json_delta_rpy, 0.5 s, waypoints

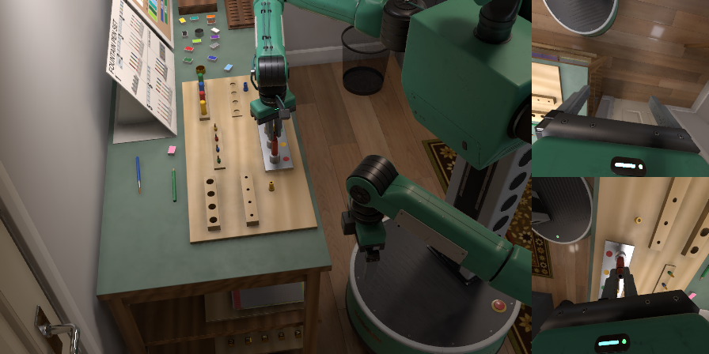R 429 -313 130, -1 0 -100, 100 -5 0, 11. L 531 179 244, 0 0 -100, 42 91 0, 110. Base. Camera 1037 690 1230, -34 -59 -73, -85 53 -4

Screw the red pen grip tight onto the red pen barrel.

{"right": {"position": {"x": -0.3, "y": -0.2, "z": -0.3}, "rotation": {"roll": -0.4, "pitch": 0.1, "yaw": -12.1}, "grip": 0.00}, "left": {"position": {"x": 0.2, "y": -0.1, "z": -0.3}}, "base": {"forward": 0.0, "left": -0.1, "turn_left": 0.0}}
